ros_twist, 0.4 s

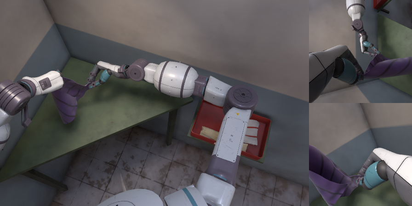R 791 -43 207, -17 84 -52, 98 19 0, 0, tips 22 47 154, 25 65 155, 7 53 150. L 747 95 399, 67 15 -72, -12 99 9, 0, tips 19 -53 153, 25 -67 155, 5 -60 154. Base. Camera 111 -87 1286, 40 -16 -90, -38 -92 0

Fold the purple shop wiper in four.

right_twist: {linear: {x: -0.009, y: -0.077, z: 0.054}, angular: {x: -0.38, y: -0.07, z: -0.02}}
right_gripper: {position: 0.001}
right_thumb: {thumb_x: 0.000, thumb_y: 0.000, thumb_z: 0.000}
right_index: {index_x: 0.000, index_y: 0.000, index_z: 0.000}
right_middle: {middle_x: 0.000, middle_y: 0.000, middle_z: 0.000}
left_twist: {linear: {x: 0.011, y: 0.018, z: -0.045}, angular: {x: -0.04, y: -0.06, z: -0.09}}
left_gripper: {position: 0.000}
left_thumb: {thumb_x: 0.000, thumb_y: 0.000, thumb_z: 0.000}
left_index: {index_x: 0.000, index_y: 0.000, index_z: 0.000}
left_middle: {middle_x: 0.000, middle_y: 0.000, middle_z: 0.000}
cmd_vel: {linear: {x: 0.000, y: 0.000}, angular: {z: 0.000}}
